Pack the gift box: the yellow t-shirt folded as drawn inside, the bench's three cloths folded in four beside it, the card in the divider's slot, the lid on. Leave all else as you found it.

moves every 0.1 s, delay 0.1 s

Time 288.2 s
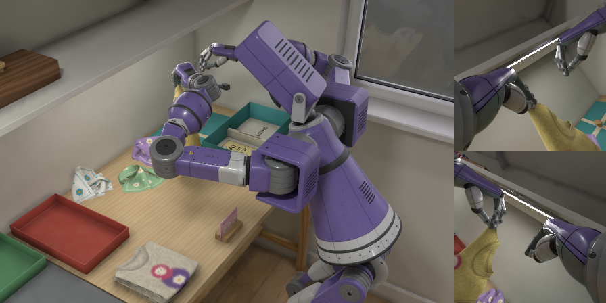C534 R481714707432573504427432505000t511550621i519548624m504553626r487551622e603718713 L464714680465573559537568437000t513459624i521455624m505448626r487453622e461716569

Rt499492502i498505502m500499500
Rt499495501
Ri501502501
hold
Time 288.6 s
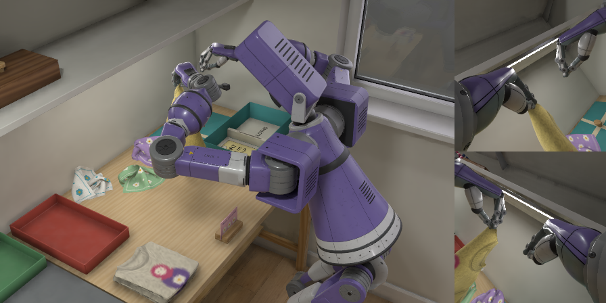C534 R481714707432573504427432505000t513548621i523548625m503551626r487551622e603718713 L464714680465573559537568437000t513459624i521455624m505448626r487453622e461716569

Ri501502501
hold
Rt499496501
Rt499496500
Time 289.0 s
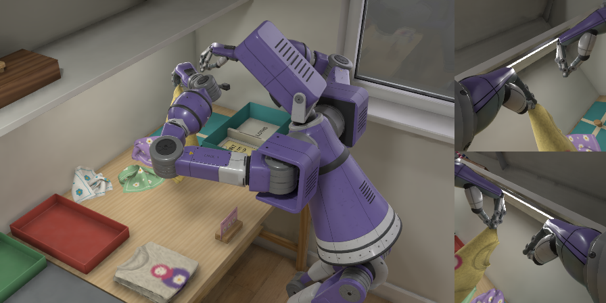C534 R481714707432573504427432505000t513548621i523548625m503551626r487551622e603718713 L464714680465573559537568437000t513459624i521455624m505448626r487453622e461716569

Ri501503501
hold
hold
Ri501503501
